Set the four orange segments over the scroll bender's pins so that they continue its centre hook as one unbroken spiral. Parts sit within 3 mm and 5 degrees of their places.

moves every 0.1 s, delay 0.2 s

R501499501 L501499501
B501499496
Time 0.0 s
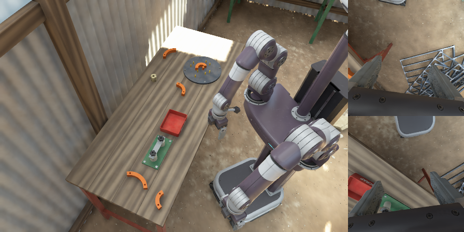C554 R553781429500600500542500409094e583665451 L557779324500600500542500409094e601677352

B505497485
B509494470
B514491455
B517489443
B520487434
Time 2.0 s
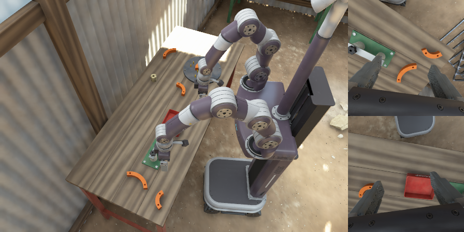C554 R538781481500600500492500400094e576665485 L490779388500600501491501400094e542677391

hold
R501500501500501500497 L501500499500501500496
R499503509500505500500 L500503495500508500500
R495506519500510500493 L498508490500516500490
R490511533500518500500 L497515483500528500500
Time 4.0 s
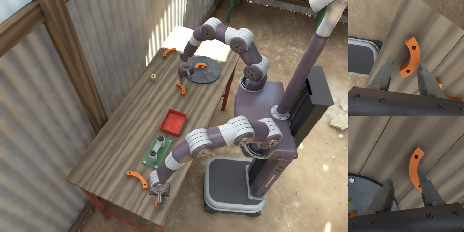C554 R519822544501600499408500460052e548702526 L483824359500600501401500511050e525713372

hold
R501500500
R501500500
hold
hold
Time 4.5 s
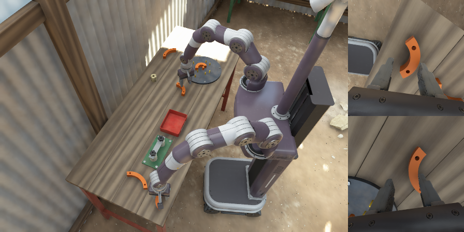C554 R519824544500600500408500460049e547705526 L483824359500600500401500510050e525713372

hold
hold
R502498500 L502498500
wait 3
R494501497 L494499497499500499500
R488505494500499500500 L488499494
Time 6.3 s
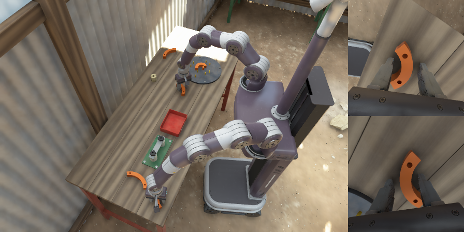C554 R515833543500600500409500459049e543713526 L479831357500600499401501510050e523722371

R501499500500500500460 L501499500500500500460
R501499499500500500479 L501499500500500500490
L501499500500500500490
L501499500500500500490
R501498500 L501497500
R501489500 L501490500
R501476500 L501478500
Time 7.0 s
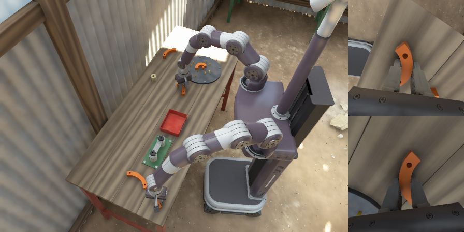C554 R515833543500600500409500459022e543713526 L479831357500600499401501510023e523722371

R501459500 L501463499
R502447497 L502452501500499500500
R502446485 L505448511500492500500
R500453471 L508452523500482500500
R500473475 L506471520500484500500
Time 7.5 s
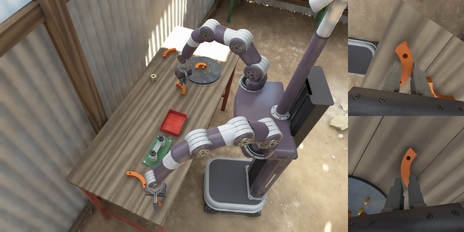C554 R515818542500600500409500459000e547701523 L479818357500600499400500510023e525710372

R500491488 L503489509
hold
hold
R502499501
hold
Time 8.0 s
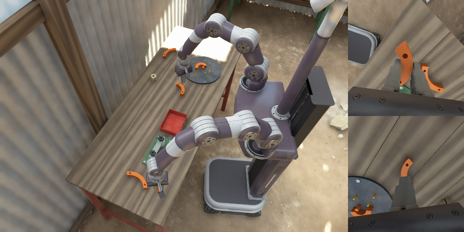C554 R515806534500600500409500459000e550690516 L481805364500600499400500492023e529699377

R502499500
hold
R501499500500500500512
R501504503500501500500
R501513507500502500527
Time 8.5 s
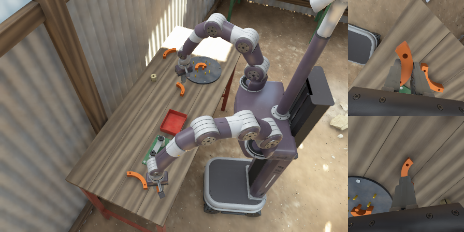C554 R515805534500600500409500459000e550690516 L481805364500600499400500492023e529699377

R501526512500504500500
R501537518500506501512
R501537518500506501500
R501529514500504501500
R502516508501503500500
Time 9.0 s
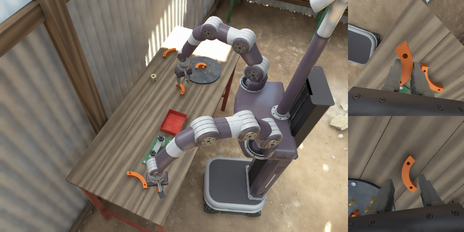C554 R515816538500600500407500465050e547699521 L481805364500600499400500492023e529699377

R502506503
hold
hold
R501500500
R500507500500499501500
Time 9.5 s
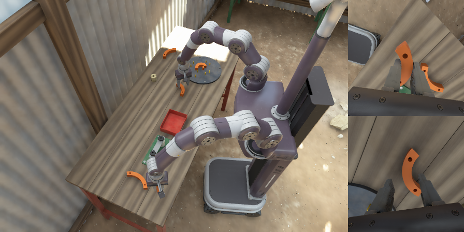C554 R515824542500600500405500469050e545706525 L481805364500600499400500492023e529699377

R500515500
R500520499
R500519500
R501511500
R501503500
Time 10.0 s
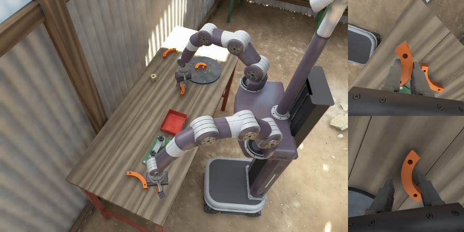C554 R515830542500600500405500468050e543711525 L481805364500600499400500492023e529699377

hold
hold
R501499500500500500460 L503498508500494500500
R501499500500500500460 L504498519500487500500
R501499500499500500461 L506497534500477500500
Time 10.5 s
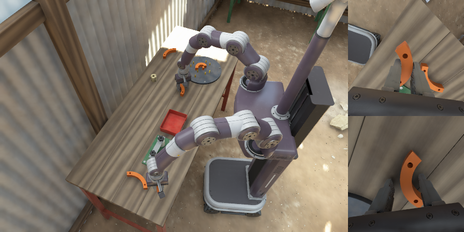C554 R515833542500600500405500468050e543713526 L481805364500600499400500492023e529699377

R501497500 L508497545500469501500
R501489500 L510497553500463501500
R501478501 L511498556501461500500
R501463500 L511498557501460500500
R501451498 L511498557501459500500
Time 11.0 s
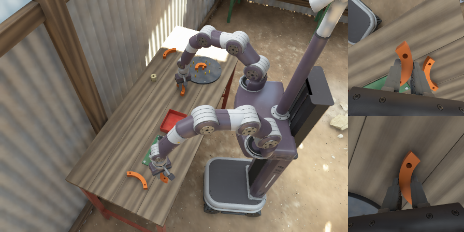C554 R515832542500600499405500468022e543712526 L484805382500600499414499449023e530695387

R500444490500499500500 L511497557501459501500
R498447479 L510498557501460501500
R495464461500498500500 L510498555501462500500
R492483446500498500500 L509498551501465500500
R491494438500498500500 L507499539501472500500
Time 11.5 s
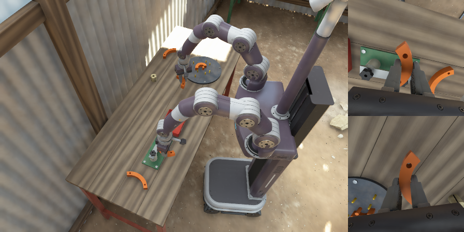C554 R514809538500600500405499467022e549693519 L489805413499600499471499404023e532693406

R490497436499497500500 L505499526501481500500
R491497435499496500500 L503498513501491500500
R492497436499497500500
R492497438499497501500
R492498443499497501500
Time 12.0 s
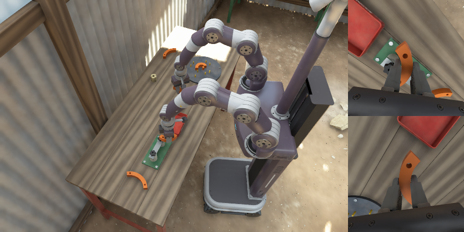C554 R509805508500600500407500463022e546688501 L492805431500600499514499401023e534694417

R494498455499497501500
R496498470
R498498484
hold
R501498499500500500500
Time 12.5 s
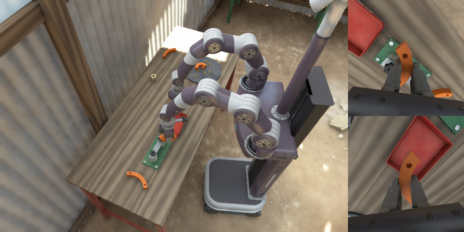C554 R506805483500600500409500458022e545689486 L492805431500600500513500401023e534694417

hold
hold
hold
B499495496
B498486488
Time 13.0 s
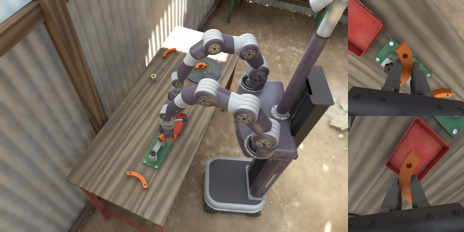C554 R505805482500600500409500459022e544689485 L492805431500600500513500401023e534694416

B496475480
B494465472
B492455465
B491448458
B489442453
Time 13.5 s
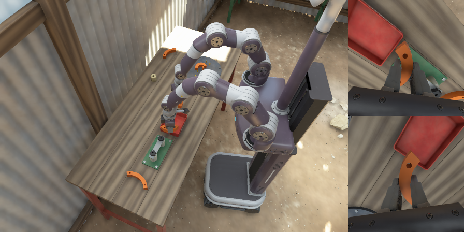C554 R511805500500600500406500465022e549689498 L495805450500600500507500400023e535694430

B488437449
B487433446
B487431444
B486432444
B487433446
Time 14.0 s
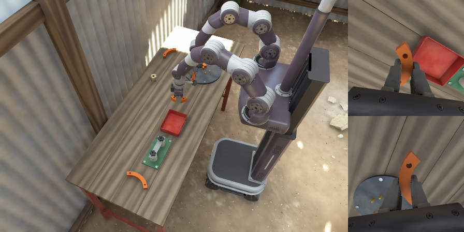C554 R534805550500600500402500482022e570689538 L509805504500600500489500401023e544694474

B488436448
B489441452
L500499498501499500500 B490447457
L500498497 B492455463
B493464470
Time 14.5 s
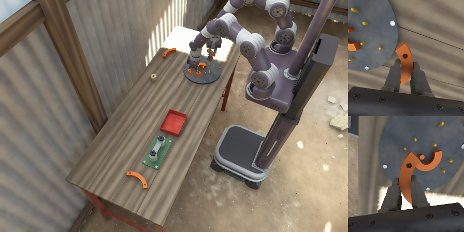C554 R567805596500600499400500501022e600689579 L534805556500600499470499405023e563694521

B495473478
B497483487
hold
hold
hold
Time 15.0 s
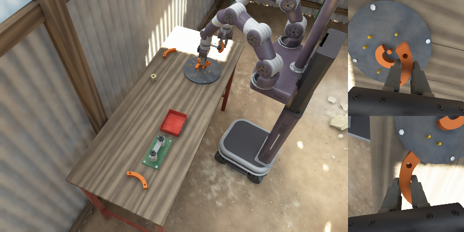C554 R585805614499600499400499510022e619689596 L548805577500600500463500407023e576694542

hold
hold
hold
hold
hold
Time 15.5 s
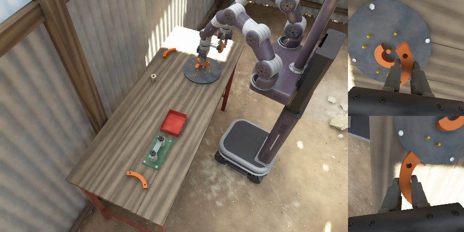C554 R584805614500600500400500510022e619689597 L547805576500600500463500407023e576694542

L500499499
L500504499
L500511500
L500521500
L499527501
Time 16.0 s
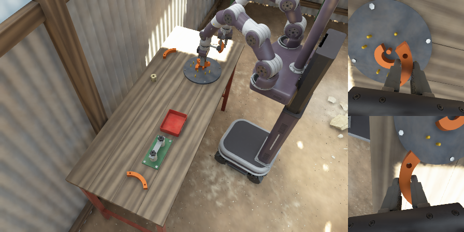C554 R584805614500600500400500510022e619689597 L547806576500600500463500407023e576694543

L499524500
L499517500
L500508499
hold
hold
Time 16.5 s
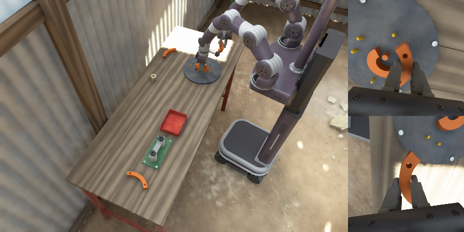C554 R584805614500600500400500510022e619689597 L546818577500600500463500407023e573704546

hold
hold
L501501500500501500500
L501504500
L501506500
L501506500
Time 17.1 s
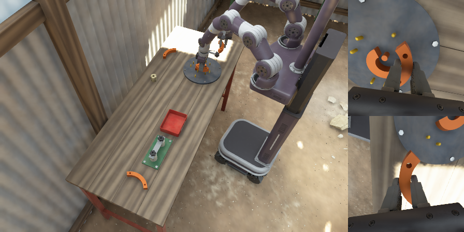C554 R584805614500600500400500510022e619689597 L546819577500600500463500407023e573705546

L501504500
L501502500
L501504500
L501508500
L501511500
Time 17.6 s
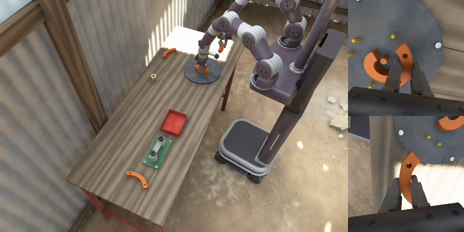C554 R584805614500600500400500510022e619689597 L546823577500600500462500407023e572708547

L501511499
L501506499
hold
hold
L501499500500500500511
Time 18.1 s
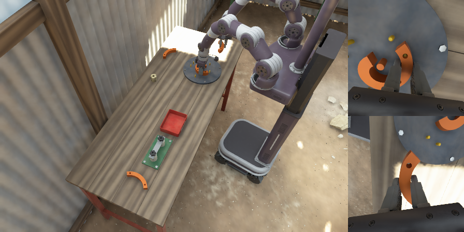C554 R584805614500600500400500510022e619689597 L546828577500600500462500407023e571712548

hold
hold
hold
L500495499
L500487499
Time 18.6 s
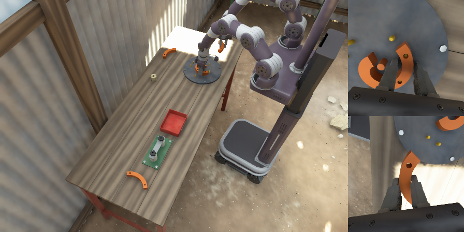C554 R584805614500600500400500510022e619689597 L546828578500600500462500407034e571712548

L501474499
L501462499
R498499495 L497455493500500500503
R492501487 L490456483
R481504475 L481467469499500500509
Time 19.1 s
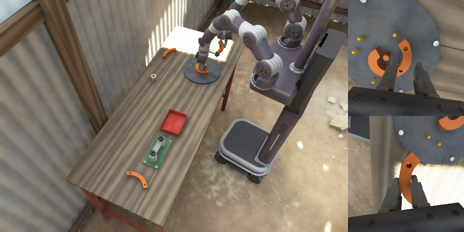C554 R584805614500600500400500510022e619689597 L546816578500600501462500407034e573704546

R471507462500499500500 L473484458
R466514455 L469496452500500500505
R466520455 L470500452
R475524466500500501500 L475499460
R487524482 L483499471499500500500
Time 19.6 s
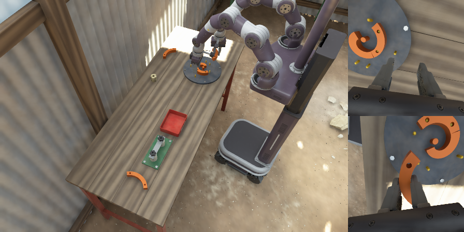C554 R571810597501600500400501509022e611694588 L534805559500600501462501408048e569693534

R497518495 L491499483
R501507500
L501499498499500501503
R501498500
hold
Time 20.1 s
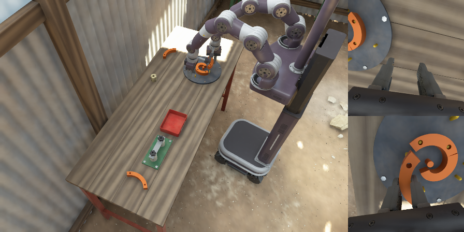C554 R566820591500600500400500509022e605704583 L527805549500600500462500408049e564693526

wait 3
L501499500
hold
R502497500
hold
hold
